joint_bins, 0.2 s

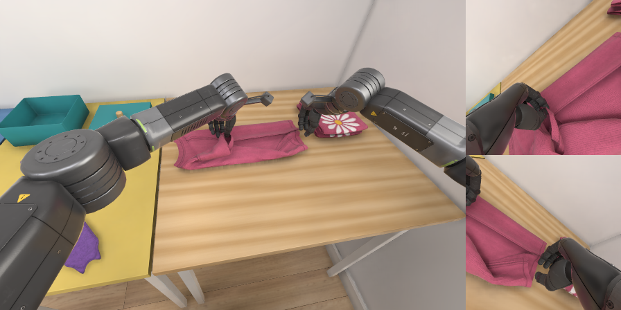R joints 82 59 -66 93 -119 67 -146, 610 -345 68, 0 0 -100, 100 -1 0, 14, tips 15 32 124, 21 61 125, 4 61 125, -12 62 122, -28 64 109. L joints 95 -8 -86 50 55 -73 61, 654 -101 36, -7 0 -100, -100 1 7, 0, tips 15 -51 119, 22 -59 125, 4 -55 124, -12 -53 122, -28 -55 109. Torso joints 177. Base. Camera 165 -19 477, 67 -14 -73, -18 -98 3

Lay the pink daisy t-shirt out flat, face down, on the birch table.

127 130 128 131 129 125 126 55 128 124 129 128 132 128 128 132 128 128 132 128 127 132 128 128 128 128 128 128 128 128 0 128 128 128 128 128 128 128 128 128 128 128 128 128 128 128 128 128 128 128
